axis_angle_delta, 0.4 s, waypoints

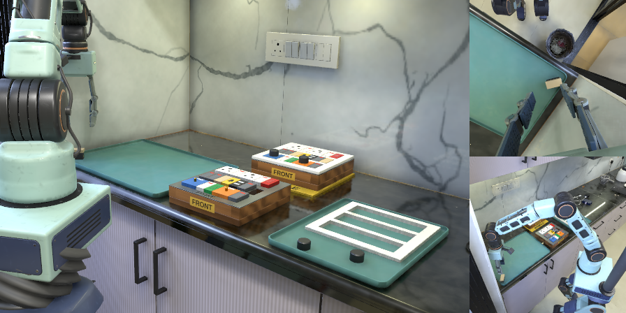R 532 183 121, 0 0 -100, -29 96 0, 56. Base. Camera -719 -489 421, 94 18 -28, 19 -98 3

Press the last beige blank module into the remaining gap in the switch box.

position: 0.3 0.5 0.0; rotation: 0.07 -0.71 -0.70 0.4
